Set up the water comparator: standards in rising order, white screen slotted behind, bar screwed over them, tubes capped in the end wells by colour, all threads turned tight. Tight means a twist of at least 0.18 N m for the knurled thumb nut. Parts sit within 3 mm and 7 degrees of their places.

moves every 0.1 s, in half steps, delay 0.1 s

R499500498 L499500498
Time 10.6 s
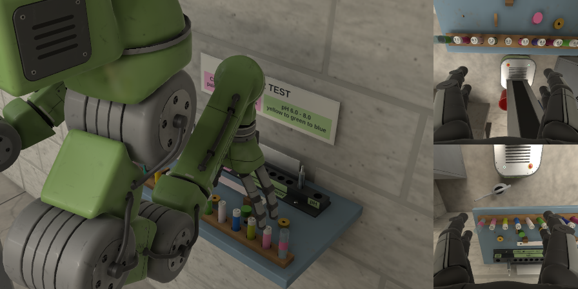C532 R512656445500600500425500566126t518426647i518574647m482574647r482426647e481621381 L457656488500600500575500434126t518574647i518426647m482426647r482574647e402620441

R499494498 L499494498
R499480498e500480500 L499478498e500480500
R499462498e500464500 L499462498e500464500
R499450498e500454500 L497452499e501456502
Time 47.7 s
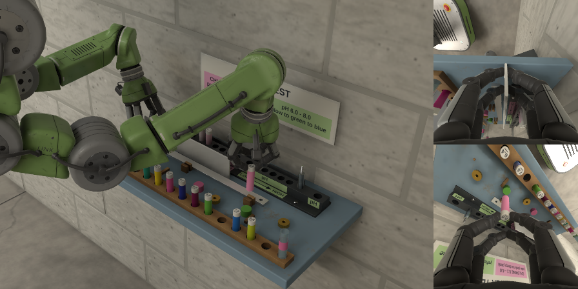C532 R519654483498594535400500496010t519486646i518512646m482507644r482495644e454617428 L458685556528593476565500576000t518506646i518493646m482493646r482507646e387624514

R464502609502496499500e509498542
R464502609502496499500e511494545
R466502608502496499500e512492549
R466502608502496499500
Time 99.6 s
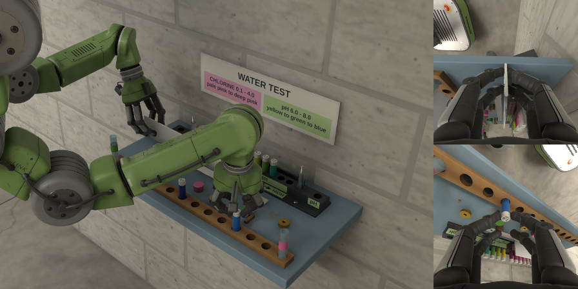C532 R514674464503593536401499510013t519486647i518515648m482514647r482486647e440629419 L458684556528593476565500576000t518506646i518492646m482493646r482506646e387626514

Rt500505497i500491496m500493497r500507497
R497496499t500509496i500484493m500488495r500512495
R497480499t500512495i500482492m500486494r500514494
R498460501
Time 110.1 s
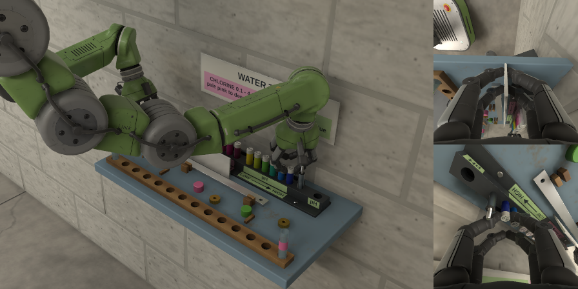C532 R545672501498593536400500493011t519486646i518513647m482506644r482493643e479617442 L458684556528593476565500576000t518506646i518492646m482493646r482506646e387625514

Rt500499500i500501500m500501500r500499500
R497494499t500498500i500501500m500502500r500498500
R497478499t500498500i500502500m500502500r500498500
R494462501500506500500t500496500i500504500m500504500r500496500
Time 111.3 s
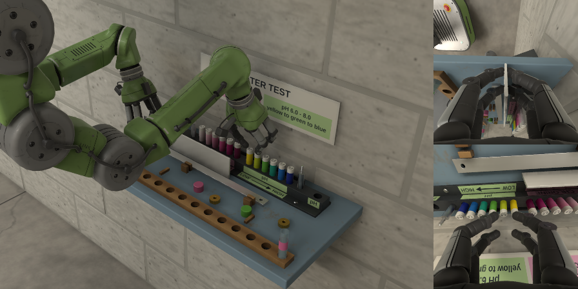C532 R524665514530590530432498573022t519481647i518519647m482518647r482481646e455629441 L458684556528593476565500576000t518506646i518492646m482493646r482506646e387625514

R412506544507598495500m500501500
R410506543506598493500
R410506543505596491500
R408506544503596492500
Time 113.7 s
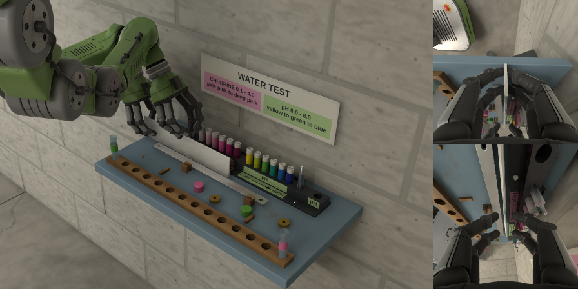C532 R484669532544584469566493575017t519484647i518517647m482517647r482482647e442614476 L458685556528593476565500576000t518506646i518492646m482493646r482506646e387625514

Rt500503500i500495499m500496499r500504499
Rt500506498i500490497m500490497r500510497
Rt499500500i500499500m500499500r500501500
Ri500502501m500502501
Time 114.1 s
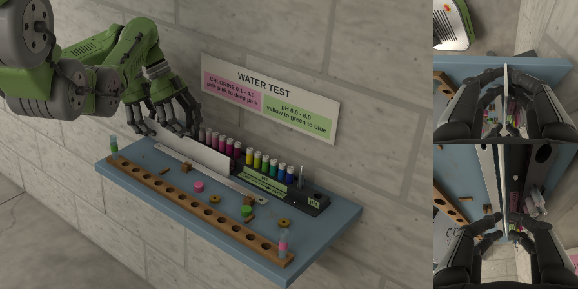C532 R485669532544584469566493575005t519489646i518510645m482510645r482489645e442614476 L458685556528593476565500576000t518506646i518492646m482493646r482506646e387625514

Rt500497501
hold
R498500496
R498512496501498502500i500501500
R499522498499498503500
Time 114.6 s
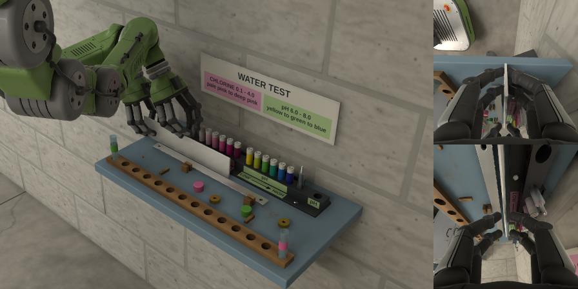C532 R484669532544584469566493575011t519486647i518513647m482514647r482486647e442614476 L458685556528593476565500576000t518506646i518492646m482493646r482506646e387625514

R501522497
R501516497
hold
hold
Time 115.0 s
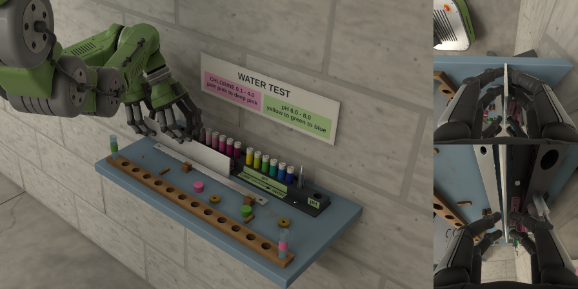C532 R484674532543585469565495576012t519486647i518514647m482514647r482486647e442614476 L458685556528593476565500576000t518506646i518492646m482493646r482506646e387625514

R498498496
hold
Rt500503500i500497500m500497500r500503500
Rt500505500i500494500m500495500r500505500
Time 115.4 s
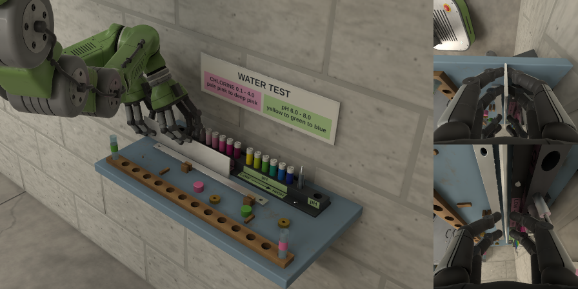C532 R484674532543585469565495576012t519486647i518514647m482514647r482486647e442615476 L458684556528593476565500576000t518506646i518492646m482493646r482506646e387625514

Rt500505500m500495500r500506500
Rt500505500i500494500m500495500r500506500
Rt500505500i500494500m500495500r500506500
Rt500501499i500498499m500499499r500502499
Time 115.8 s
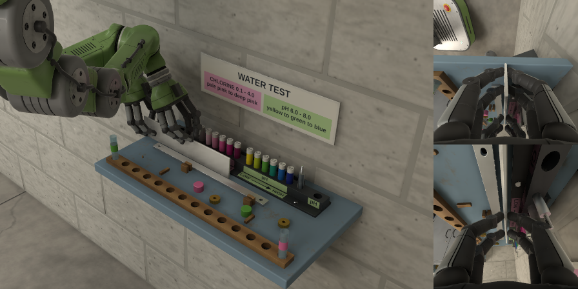C532 R484674532543585469565495576001t519491647i518509647m482508647r482492647e442614476 L458685556528593476565500576000t518506646i518492646m482493646r482506646e387625514

Rt500508496i500487494m500489495r500511495
Rt500515492i500477487m500479488r500521488
Rt500520489i500471482m500473484r500527483
hold
Rm500474484
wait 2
Lt500490495i500514493m500514493r500485492
Lt500501500i500501500m500501500r500499500
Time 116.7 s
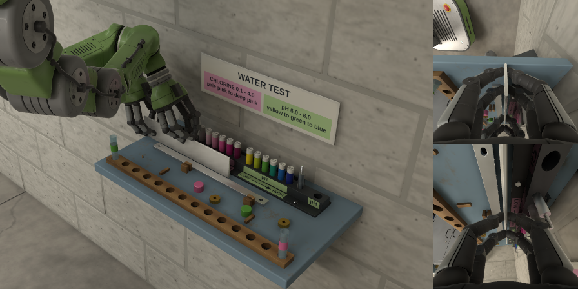C532 R484674532543585469565495576000t519493646i518507646m482505645r482496645e442615476 L458684556528593476566500576000t518506646i518492646m482492646r482507646e387625514

Li500499500m500499500r500501500
Lt500501500i500499500m500499500r500501500
Lt500501499i500498499m500499499r500501499
Lt500502499i500498499m500498499r500502499
Lt500508500i500493500m500493500r500508500
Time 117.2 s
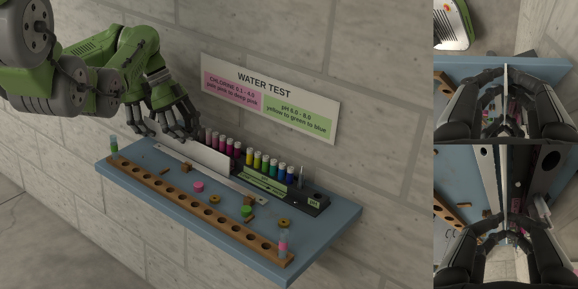C532 R484674532543585469565495576000t519493646i518507646m482505645r482496645e442615476 L458684556528593475565500576004t518509646i518489646m482490646r482509646e387625514

Li500494501
Lt500505501i500496501m500496501r500505501
Lt500501500
L493498503
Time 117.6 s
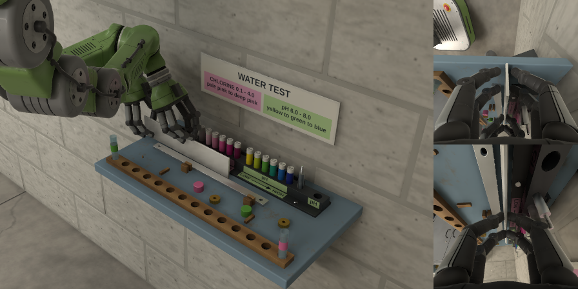C532 R484674532543585469565495576000t519493646i518507646m482505645r482496645e442615476 L458684556528593475565500576016t518516647i518484647m482484646r482516647e387625514

L480496515
L461496532
L444494546
R501486497 L433486551501498502500
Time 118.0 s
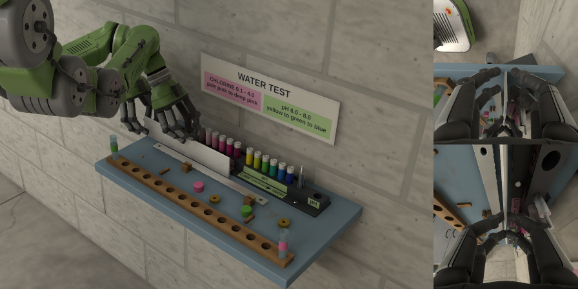C532 R484674532543585469565495576000t519493646i518507646m482505645r482496645e442615476 L451684562529593476565500576016t518516646i518484647m482484647r482516647e384625517

R505468496 L429472543505490507500
R523452488502500499500 L435458526509482511500
R551442478504500500500 L447444508511476515500
R574436470504502500500 L453438496512474517500
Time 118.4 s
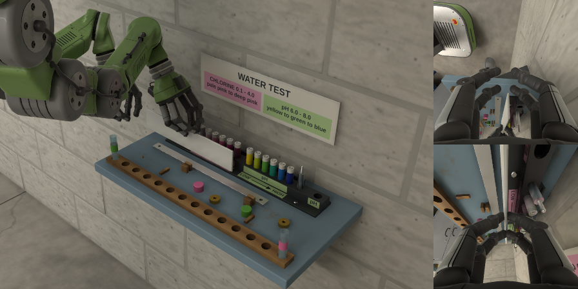C532 R489666531543585470565493576000t519493646i518507646m482505645r482496645e444614474 L437676569525595483556500583016t518516646i518484647m482484647r482516647e379625515

R585434470504502500500 L456438493511472519500
R588434471504500500500 L456440495509472520500
R588434471506500498500 L457440497509472520500
R586438472506500498500 L455440497507472521500
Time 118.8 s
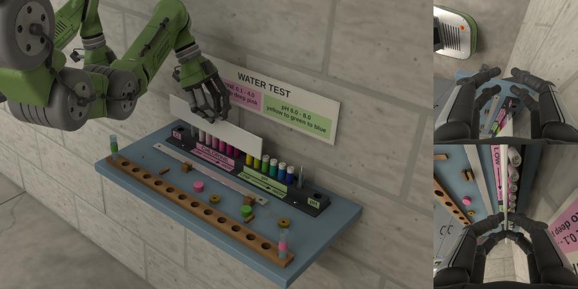C532 R508652525543586473565490575000t519493646i518507646m482505645r482496645e452612471 L427664569515599494539500592016t518516646i518484647m482484647r482516647e376624511

R581446470504500498500 L455440497507472521500
R570470474504500498500 L460444498506474519500
R550512481 L468456496503480516500
R528546488502500499500 L479470496501486513500
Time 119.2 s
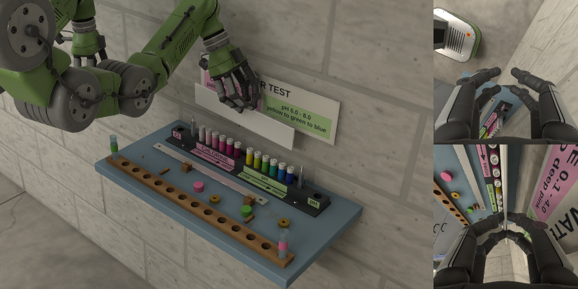C532 R522647521543587475566488575000t519493646i518507646m482505645r482496645e459610470 L419653569503600500522500598016t518516646i518484647m482484647r482516647e375617509

R510564493 L490486498
R501566497
R497558499
R497540499e499510498 Le498480496
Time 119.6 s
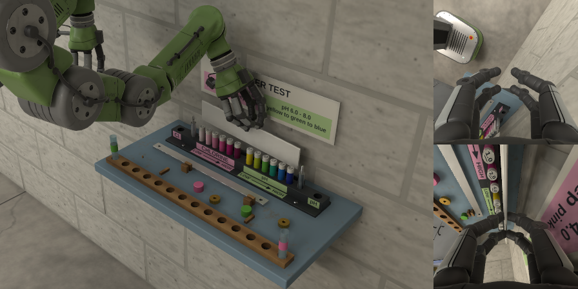C532 R524661520543587475566488574000t519493646i518507646m482505645r482496645e459614468 L417652569500600500519500598016t518516646i518484647m482484647r482516647e376615509

R497518497
hold
hold
hold
